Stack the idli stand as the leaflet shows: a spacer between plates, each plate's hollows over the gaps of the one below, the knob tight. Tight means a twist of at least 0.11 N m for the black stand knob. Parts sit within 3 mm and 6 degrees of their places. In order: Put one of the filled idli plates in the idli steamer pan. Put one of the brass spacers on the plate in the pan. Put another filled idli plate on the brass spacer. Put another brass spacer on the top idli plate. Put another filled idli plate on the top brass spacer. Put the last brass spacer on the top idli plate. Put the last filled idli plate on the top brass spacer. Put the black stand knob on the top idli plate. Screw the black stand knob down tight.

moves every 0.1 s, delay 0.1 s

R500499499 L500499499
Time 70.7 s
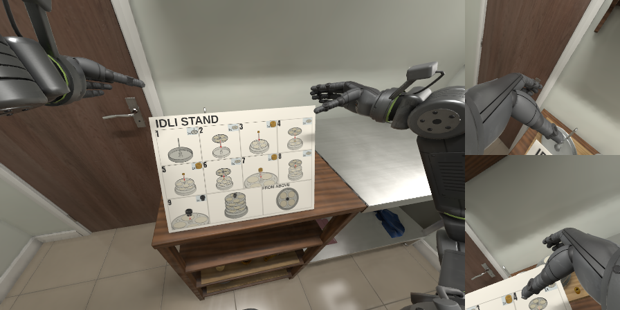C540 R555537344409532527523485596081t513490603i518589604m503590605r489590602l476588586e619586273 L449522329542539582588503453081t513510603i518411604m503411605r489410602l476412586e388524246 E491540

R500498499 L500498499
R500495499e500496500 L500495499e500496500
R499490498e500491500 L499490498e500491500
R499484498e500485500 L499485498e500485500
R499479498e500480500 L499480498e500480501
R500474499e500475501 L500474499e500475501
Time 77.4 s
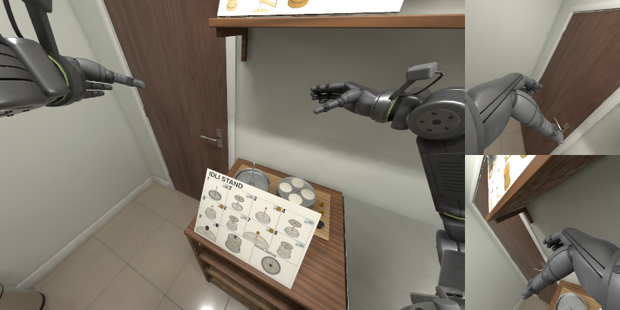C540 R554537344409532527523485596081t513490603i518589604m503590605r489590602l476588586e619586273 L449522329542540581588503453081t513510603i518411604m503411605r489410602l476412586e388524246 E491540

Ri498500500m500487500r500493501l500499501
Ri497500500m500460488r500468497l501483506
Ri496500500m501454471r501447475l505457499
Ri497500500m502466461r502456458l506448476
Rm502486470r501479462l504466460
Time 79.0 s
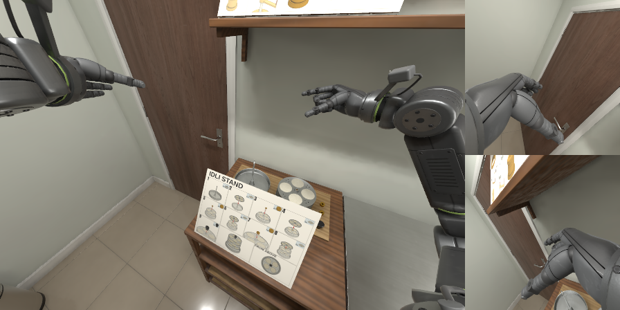C540 R549540346410537522518485597061t513489603i513589604m506537563r492534556l482533550e619584276 L449522329542540582588503453081t513510603i518411604m503411605r489410602l476412586e388524246 E491540

R467529510497492486500e497484516
R467534510497492484500e498481515
R469539510496492483500e498478515
R472545509495493481500e498478514
R478550509495494480500e498476513
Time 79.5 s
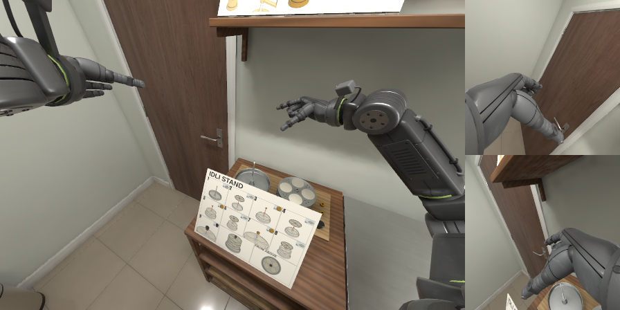C540 R536553350417555511505487599061t513489603i513589604m506537563r492534556l482533550e618578282 L449522329542540582588503453081t513510603i518411604m503411605r489410602l476412586e388524246 E491540

R485554508495494478500e498477511
R494557508495495477500e499476509
R504559507495496477500e500476506
R513560506495497477500e501475504
R522559505494499477500e502475502
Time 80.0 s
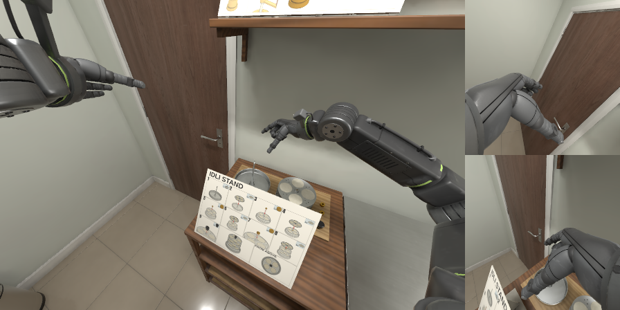C540 R531577354437577500494495600061t513489603i513589604m506537563r492534556l482533550e617568286 L449523329542540582588503453081t513510603i518411604m503411605r489410602l476412586e388524246 E491540

R530558504494500477500e503476500
R537555502494501478500e504478498
R542552499494501480500e504482496
R545548497494502481500e504484494 Le500499500
R546543495494502483500e504486494 Le501499500
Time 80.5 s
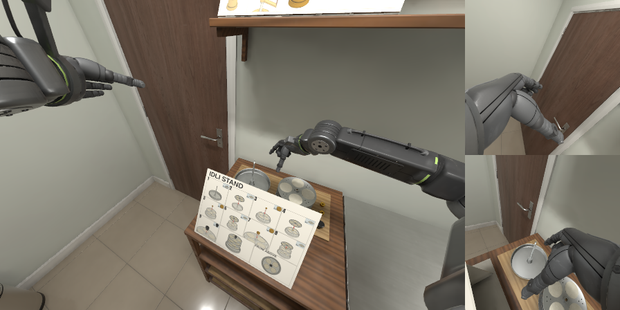C540 R543600356463593493493504600061t513489603i513589604m506537563r492534556l482533550e619559285 L449522329542540582588503453081t513510603i518411604m503411605r489410602l476412586e388524246 E491540

R545538494495502485500e503488494
R542532493495502487500e503490494
R537527492495502488500e502491496
R532521492496502490500e501493497
R525516493497502493500e502494496
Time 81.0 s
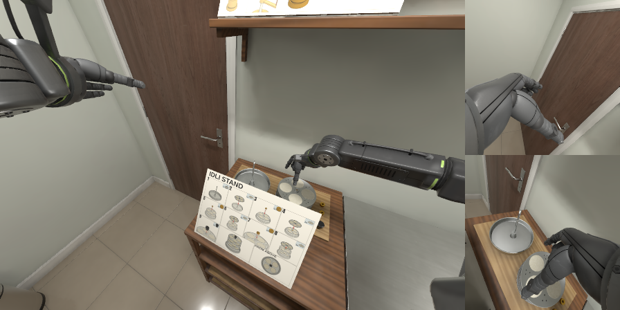C540 R562617354482598487497513599061t513489603i513589604m506537563r492534556l482533550e621554282 L449523329542540581588503453081t513510603i518411604m503411605r489410602l476412586e388524245 E491540

R518511495498501495500e501497498
R510506496e499498501
hold
hold
hold
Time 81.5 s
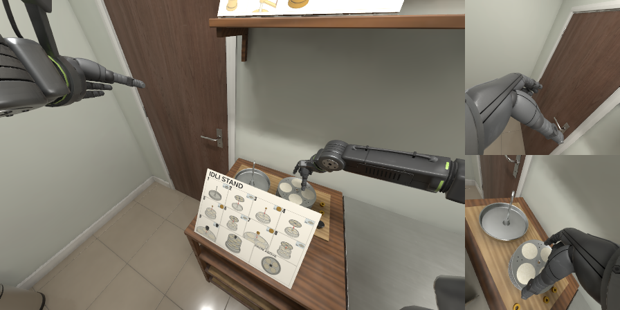C540 R569621353489598484499516599061t513489603i513589604m506537563r492534556l482533550e621553281 L449523329542540581588503453081t513510603i518411604m503411605r489410602l476412586e388524245 E491540

hold
hold
hold
R500498497
hold
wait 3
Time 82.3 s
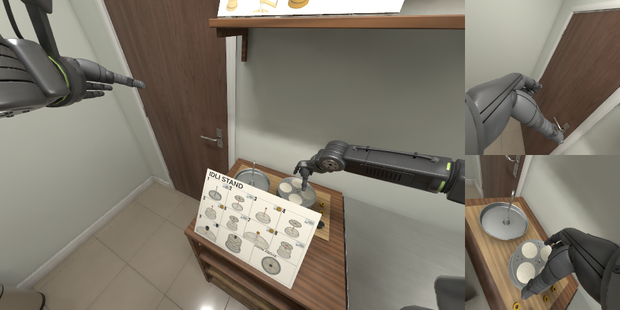C540 R569621352489598484499516599061t513489603i513589604m506537563r492534556l482533550e622553280 L449523329542540581588503453081t513510603i518411604m503411605r489410602l476412586e388524245 E491540

E493500
E471500
E441500
E416501
E410501
E426501
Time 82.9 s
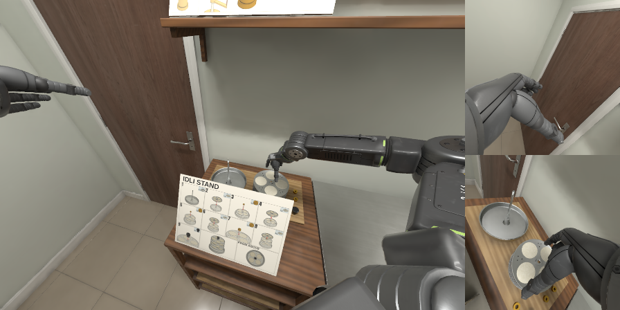C540 R536621364494598482475516596061t513489603i513589604m506537563r492534556l482533550e605553307 L425523312521540589597503476081t513510603i518411604m503411605r489410602l476412586e387524216 E477540

hold
hold
hold
hold
hold
hold
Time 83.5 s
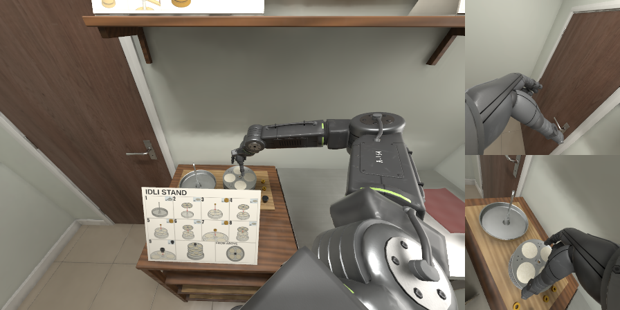C541 R507621368497598481456516588061t513489603i513589604m506537563r492534556l482533550e586553326 L410523293502540592600503496081t513510603i518411604m503411605r489410602l476412586e391523192 E465540

hold
R500502502504500503500t500504501i500496501
R501506506509500507500t500508501i500491500
R502509509513499510500t500511496i500488494
R503511511516499513500t500512490i500486487
R503512512518499514500t500512487i500489488
R503513512518499515500t500510490i500490493
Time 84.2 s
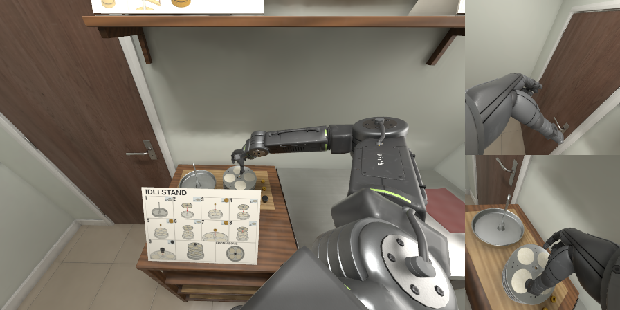C541 R507624371488599493455501589040t513502600i513573598m506537563r492534556l482533550e589555324 L410523293502540592600503496081t513510603i518411604m503411605r489410602l476412586e391523192 E465540

R502511510515499513500t501510495i500498499
R501509507512499511500t500505499i501495498m500500499r500500499l501500499
Rt500502499i500497499r499500500l501500500
Rt499502499i500496499r499500500
Rt501511497i502489497m500500498r500500498l500500499
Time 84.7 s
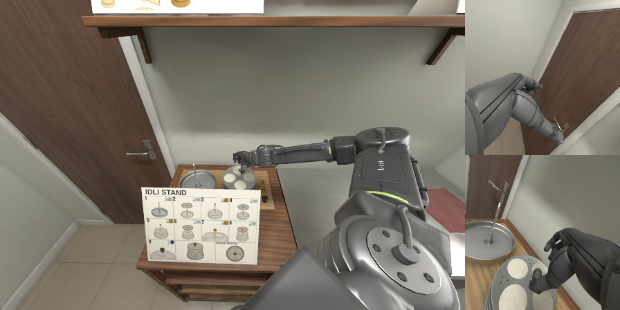C541 R507628376471595512456476586023t513514591i514563591m506537562r492534555l482533550e592560322 L409523294502540592600503496081t513510603i518411604m503411605r489410602l476412586e391523192 E465540

Rt500502500i500499501m500500501r501500500l500499500
Rt501504499i501496499m500499500r501500500l500500499
Rt500496501i499505502m500500501r500500501l500500501
R502504500498501500500t500499501i499502501
R504511503493504500500
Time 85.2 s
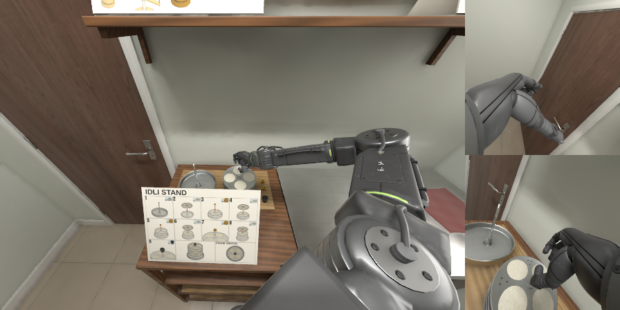C541 R507628376470595513456475586015t514520590i515558590m506536562r492534555l482533549e592560322 L410523293502540592600503496081t513510603i518411604m503411605r489410602l476412586e391523192 E465540

R506519506488508500500
R508525509483511499500
R509526509482512499500
R508522508484511499500
R506516506489508499500
